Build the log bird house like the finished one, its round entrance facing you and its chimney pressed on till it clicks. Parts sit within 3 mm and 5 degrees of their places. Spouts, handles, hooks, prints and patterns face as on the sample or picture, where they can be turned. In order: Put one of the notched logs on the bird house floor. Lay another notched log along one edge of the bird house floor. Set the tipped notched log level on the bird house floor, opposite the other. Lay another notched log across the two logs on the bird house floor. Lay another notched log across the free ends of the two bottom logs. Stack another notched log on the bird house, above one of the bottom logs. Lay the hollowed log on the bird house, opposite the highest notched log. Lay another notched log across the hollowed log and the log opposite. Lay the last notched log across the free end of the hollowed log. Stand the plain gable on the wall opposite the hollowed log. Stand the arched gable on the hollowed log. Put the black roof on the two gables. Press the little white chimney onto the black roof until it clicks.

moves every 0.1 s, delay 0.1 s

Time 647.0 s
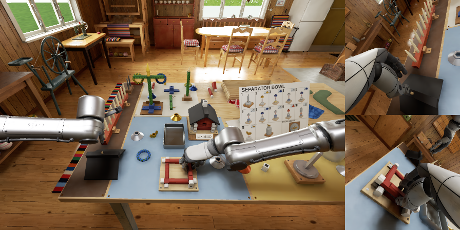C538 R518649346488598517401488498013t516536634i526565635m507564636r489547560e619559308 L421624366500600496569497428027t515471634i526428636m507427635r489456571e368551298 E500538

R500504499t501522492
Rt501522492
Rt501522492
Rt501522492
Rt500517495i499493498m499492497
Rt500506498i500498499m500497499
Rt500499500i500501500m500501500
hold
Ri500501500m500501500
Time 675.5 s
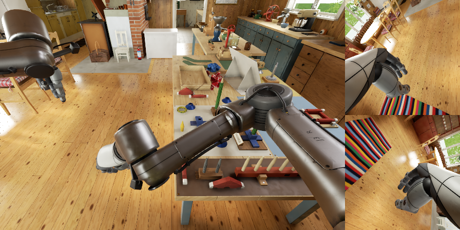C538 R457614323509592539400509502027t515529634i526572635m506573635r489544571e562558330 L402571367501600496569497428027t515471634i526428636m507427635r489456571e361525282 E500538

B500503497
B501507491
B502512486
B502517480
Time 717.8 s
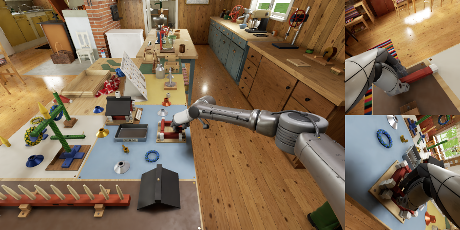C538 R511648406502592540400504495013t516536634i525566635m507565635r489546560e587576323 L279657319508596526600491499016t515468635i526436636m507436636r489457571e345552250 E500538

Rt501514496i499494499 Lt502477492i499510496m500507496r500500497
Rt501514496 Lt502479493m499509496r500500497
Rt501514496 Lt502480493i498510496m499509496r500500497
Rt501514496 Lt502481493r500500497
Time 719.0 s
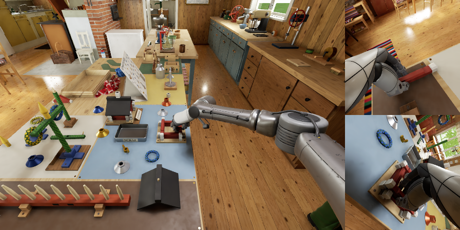C538 R511648406502592540400504495017t516534634i525567636m507566635r489546560e588576323 L279657319509596526600491499013t516464633i525436635m506435635r489454561e346552250 E500538

Ri500502500m500502500 Lt501481494
Rt499495500i500505500m500505500r500499501 Lt501481493
Rr500498505 Lt501481493
Rr500499506 Lt501481493
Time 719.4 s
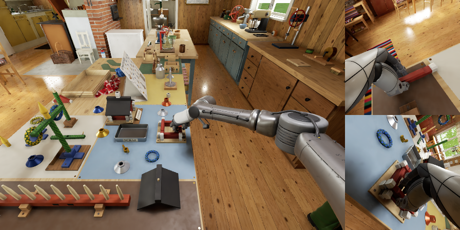C538 R511648406502592540400504495023t515531634i525571636m507570635r489546560e588576323 L279657319509596526600491499013t516464634i525436635m506435635r489454560e346552250 E500538

Rr500499506 L501498499t501481494
R501492499m500501500r500499506 L501491499t501481494
R502482499i500499500r500499505 L501480499t501481494
R510471498 L504467502t501481493
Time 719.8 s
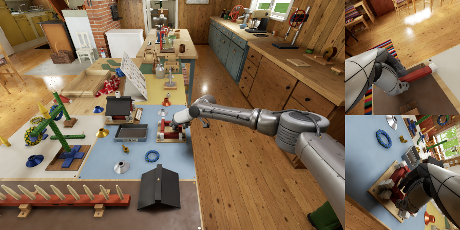C538 R511646406502592540400504495027t515529634i525573636m507572635r489544569e588575323 L279655319509596526600491500013t516465634i525436635m506435635r489454560e346551249 E500538

R522464498e517478499 L507457507501502500500t501481493
R533466499r500500501e522478496 L514455517501504500500t501481493
R542473499 L521460527500505500500t501481494
R545479499 L527467534499507500500t501481494
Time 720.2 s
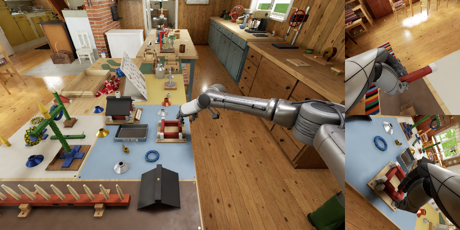C538 R522632406502591541400504495027t515529634i525572636m507572635r489544571e596566322 L283638325509596526600492496013t516464634i525436635m506435635r489454560e346541246 E500538

R544481499 L530472536500508500500t500481494
R536485499 L531475535500508500500t500481494
R526489499 L532475535500509500500t500481493e502497513
R515494499 L532476536501509500500t500481493
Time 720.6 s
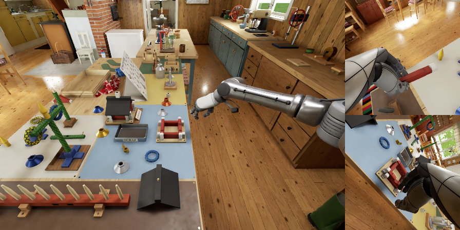C538 R539624406501591540400504495027t515529634i525572636m507572635r489544571e608563316 L296626341512596524598492484013t516465634i525436635m506435635r489454560e346537247 E500538

L532476536501508500500t500481493
L533476536500508500500t500481494
L532476536500509500500t500481494
L533475534500509500500t500481494
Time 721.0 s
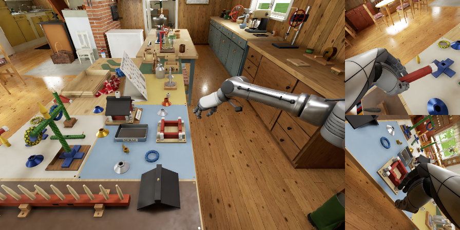C538 R541624406502592540400504495027t515529634i525572636m507572635r489544571e609562315 L310616357515596523595492471013t516465634i525436635m506435635r489454560e348537253 E500538

L535475533501509500500t500481494
L536474531501509500500t500481493
L537474529501509501500t500481493
L539474527500509501500t500481493e507497522
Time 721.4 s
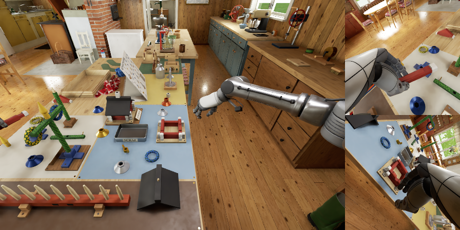C538 R541624406502592540400504495027t515529634i525572636m507572635r489544571e609562315 L325605371517596521591493459013t516464634i525436635m506435635r489454560e349538260 E500538

L540474526500509500500t500481494e508496523
L541473526501509500500t500481494e508499524
L540473525501509500500t500481494
L541474525500509500500t500481494
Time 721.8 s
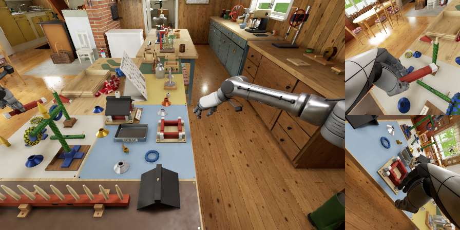C538 R541624406502592540400504495027t515529634i525572636m507572635r489544571e609562315 L343594383520596519584494446013t516465634i525436635m506435635r489454560e352536268 E500538

L541475525500509500500t500481494
L543478524501510500500t500481493
L545482522501510500500t500481493
L548487521500510500500t500481493
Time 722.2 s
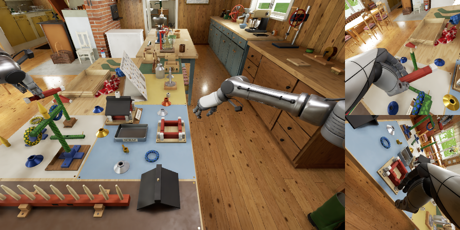C538 R541624406502592540400504495027t515529634i525572636m507572635r489544571e609562315 L361584394522596516575494435013t516464634i525436635m506435635r489454560e356535277 E500538

L549493519500510500500t499481494
L551496517501511501500t499481494e516501527
L551498516501511500500t499481494e516501524
L552501514501510500500t499481494e517506526
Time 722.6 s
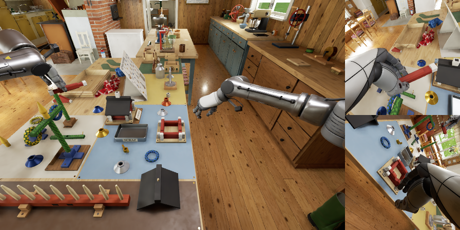C538 R541624406502592540400504495027t515529634i525572636m507572635r489544571e609562315 L383582403523596513564495423013t516465634i525436635m506435635r489454560e362536288 E500538

L552507511501510500500t499481493e516509524
L550513508501510500500t499481493e516509523
L548520506501509500500t499481493e516512522
L547524504501509500500t499481494e515516520
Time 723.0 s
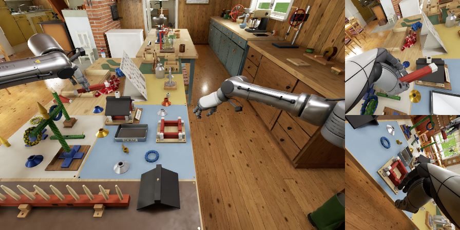C538 R541624405502592540400504495027t515529634i525572636m507572635r489544571e609562315 L405587408525596510552495415013t516464634i525436635m506435635r489454560e368538296 E500538

L546525503500509500500t499481494e516517520
L547525502500509500500t499481494e517516519
Re496498503 L548524500501508499500t499481493e518516520
L547524498501508499500t499481493e518516518
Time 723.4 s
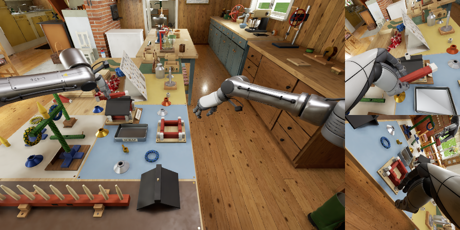C538 R541623405502592540400504495027t515529634i525572636m507572635r489544571e609561315 L426598409525596506540496408013t516465634i525436635m506435635r489454560e374544304 E500538

L547524495501508500500t499481493
L547524493501508500500t499481494
L548523493500509500500t499481494
L547524493500508500500t499481494
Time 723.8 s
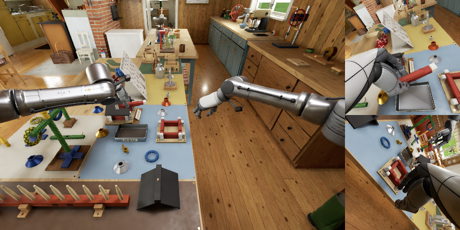C538 R541624405502592540400504495027t515529634i525572636m507572635r489544571e609561315 L447609407526596504528496404013t516465634i525436635m506435635r489454560e381552311 E500538

L547524493501508500500t499481493e523517515
L547523493501508499500t499481493e525517515
R500498498 L547523493500508499500t499481493e527518515
L547523492500508500500t498481494e530520515
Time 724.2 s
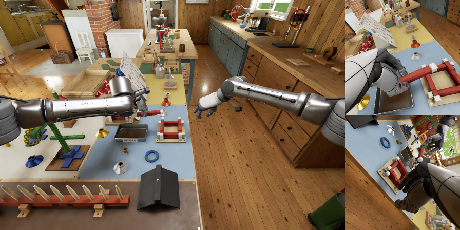C538 R541624405502592540400504495027t515529634i525572636m507572635r489544571e609561315 L468621404527596501516497401013t516464634i525436635m506435635r489454560e390559317 E500538

L548524492501508500500t498481494e531519514
L544524493501508500500t498481494
L539526494501507500500t498481493
L527525496501505499500t498481493
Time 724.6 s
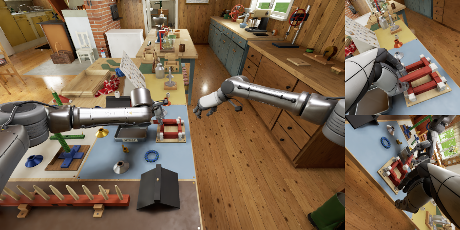C538 R541623405502592540400504495027t515529634i525572636m507572635r489544571e609560315 L488631401526597498504497400013t516465634i525436635m506435635r489454560e403566322 E500538

L513522497t498481493
L503514498t498481494
Lt498481494
L499499499500500500500t498481494
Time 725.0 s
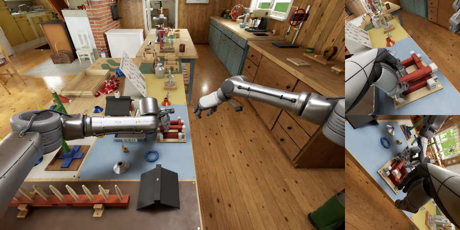C538 R541623405502592540400504495027t515529634i525572636m507572635r489544571e609560315 L493640401527596498500497400013t516465634i525436635m506435635r489454560e409574323 E500538

Lt498481493i498510497
Lt498481493
Lt498481493
L498499498t498482493i499511496
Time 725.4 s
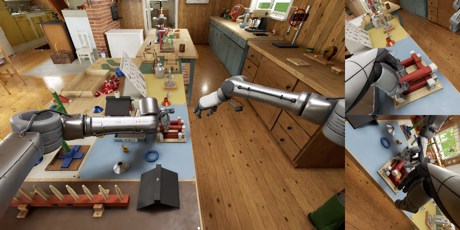C538 R541623405502592540400504495027t515529634i525572636m507572635r489544571e609560315 L493640401526596497500497400013t516464634i525435635m506435635r489454560e409574323 E500538

R498499498 L497499498t498482494
Lt498482494
Lt498481494
Lt498481494
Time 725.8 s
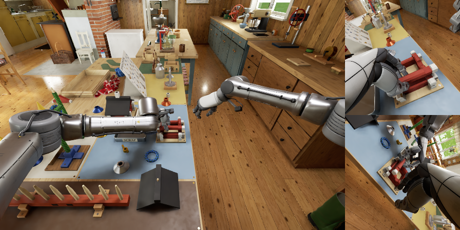C538 R540623405502592540400504495027t515529634i525572636m507572635r489544571e609560315 L493640401526596498500497400013t516465634i526436635m506435635r489454560e408574323 E500538

Lt498481494
L499500498t498481493
L500503497499499500500t498481493
L501506497498499500500t498481493
L501507497t498481494
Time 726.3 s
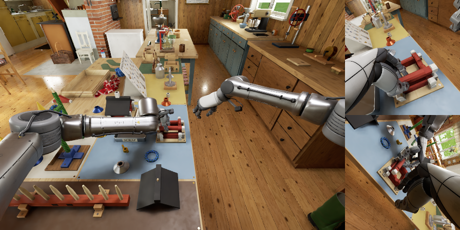C538 R540623405502592540400504495027t515529634i525572636m507572635r489544571e609560315 L493640400526596497501497400013t516465634i526436635m506435635r489454560e408574323 E500538

L500507498499500500500t498481494
L499507499t498481494
L499505499t498481493
L500502498t498481493
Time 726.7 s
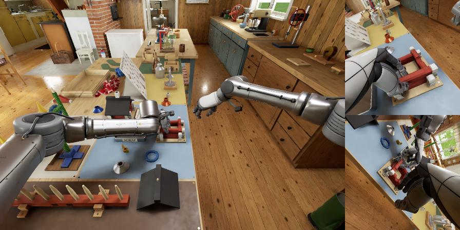C538 R540623405502592540400504495027t515529634i525572636m507572635r489544571e609560315 L493644400526596495501495400013t516465634i526436635m506435635r489454560e409576323 E500538

Lt498481493
Lt497481494
L499499499t497481494
Lt498487496i498507498m500506497
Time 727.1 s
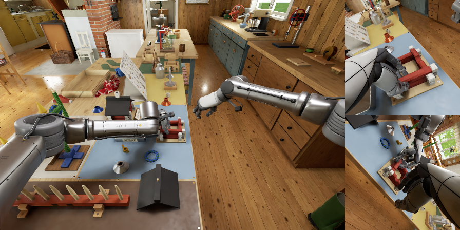C538 R540623405502592540400504495027t515529634i525572636m507572635r489544571e609561315 L493645399526596495501495400013t516465634i526436635m506435635r489454560e409577323 E500538

Lt499496499i500502499m500502499
Lt500500499i500499500m500499500
Lt500501500
Li500499500m500499500
Lt500501500i500499500m500499500
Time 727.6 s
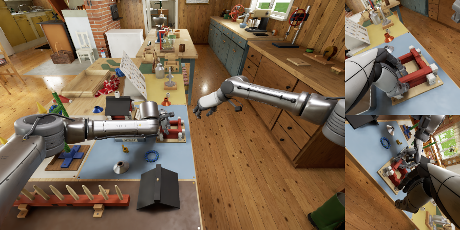C538 R540623405502592540400504495027t515529634i525572636m507572635r489544571e609560315 L493645400526596495501495400017t516467634i526434635m507434635r489454560e409577323 E500538

Lt500502500i500496500m500497500
Lt499504500i500496500m500496500
Lt500503500i500495500m500496500r500501502
Lr500501506
R499497497 L500497499m500498500r500501507
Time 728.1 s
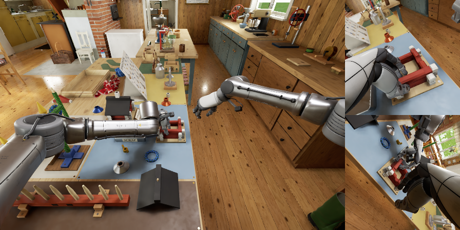C538 R540623405502592540400504495027t515529634i525572636m507572635r489544571e609560315 L493645400526596495501495400025t515471634i526429635m507429635r489454561e409577323 E500538

R495491491499500500500 L499487499r500501506e500491502
R491482483499500501500 L496476499r500501505e497484503
R486473475498500502500 L487465499500500501500r500501504e491477502
R483467468498500502500 L478460499500500502500e484472499
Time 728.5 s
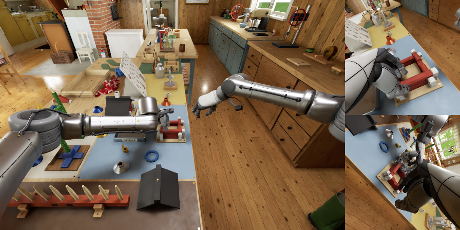C538 R538619400501592539400503495027t515529634i525572636m507572635r489544571e611558313 L492638399526596495501495400026t515471634i526428635m507428635r489456569e408573323 E500538

R481464465497500502500 L468462500500501502500e479471496
R480464465497501503500 L461468501499501503500e476473492
R480464465497501503500 L457470502499500503500e477475491
R480463465497500503500 L457470502499500504500e478475489
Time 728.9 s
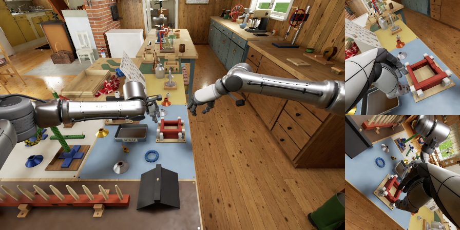C538 R529603386498593536400499496027t515529634i525572636m507572635r489544571e617549310 L477623401522597495501495400026t515471634i526428635m507428635r489456571e398560321 E500538

R480463465496500503500 L458470501499501504500
R481464465496500503500 L458470501499501504500
R481464465497500503500 L458470501499500504500
R481464465497500503500 L458470501499500504500
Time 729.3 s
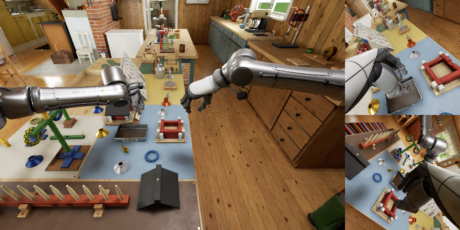C538 R521588370494595532400495496027t515529634i525572636m507572635r489544571e619541307 L458610402517598494501494400026t515471634i526428635m507428635r489456571e388550316 E500538

R482466467497500503500 L458471501499501504500e486478487
R483469471497500502500 L458470501499501504500
R488476477497500502500e496486500 L458470501499500503500
R492484485 L458470502500500503500
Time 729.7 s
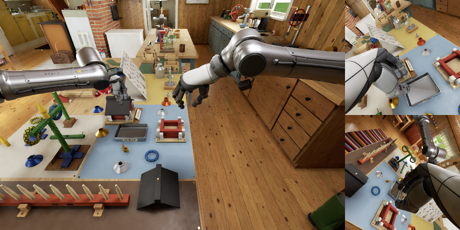C538 R513573357491596528400491497027t515529634i525572636m507572635r489544571e620533305 L439597403512599493500493400026t515471634i526428635m507428635r489456571e380540309 E500538

R497493492 L459471502500500504500
L459472501499500504500
L458470501499501504500
R500499499 L459470501500501504500
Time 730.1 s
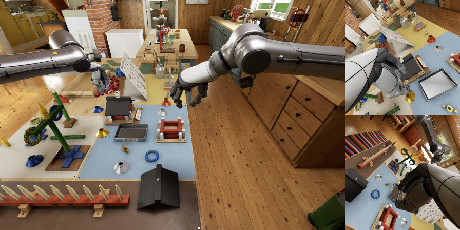C538 R511571354490596527401490497027t515529634i525572636m507572635r489544571e620530304 L420585404507599492500492400026t515471634i526428635m507428635r489456571e375534303 E500538

L461472501500500504500
R500499499 L465475500499500504500
L474480500e503490500
L484487500500500502500e503494501
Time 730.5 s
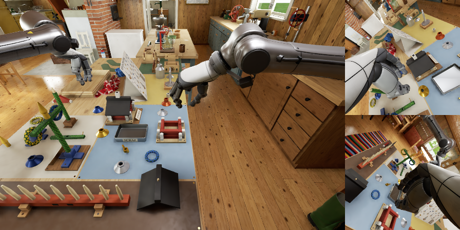C538 R511571355490596527401490497027t515529634i525572636m507572635r489544571e620530305 L403574405502600491500491400026t515471634i526428635m507428635r489456571e373530300 E500538

L493493500
hold
hold
hold
hold
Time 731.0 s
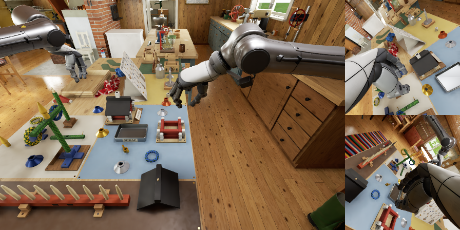C538 R511571355490596527401490497027t515529634i525572636m507572635r489544571e620530305 L400572405500600491500491400026t515471634i526428635m507428635r489456571e373528299 E500538

hold
R502499498 L503498498
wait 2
R501500499
hold
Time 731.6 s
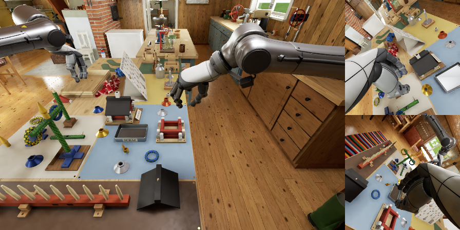C538 R512571354490596527401490497027t515529634i525572636m507572635r489544571e620530304 L401571405500600491500491400026t515471634i526428635m507428635r489456571e373528299 E500538

hold
B500503500
B499507500
B498512500
L498500498 B497518500
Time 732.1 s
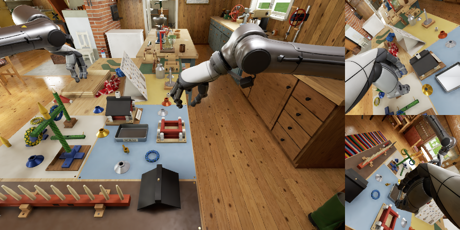C538 R512571355490596527401490497027t515529634i525572636m507572635r489544571e619530304 L401571405500600491500491400026t515471634i526428635m507428635r489456571e372528299 E500538

B497523500
B496527500
B495531501
B495536500
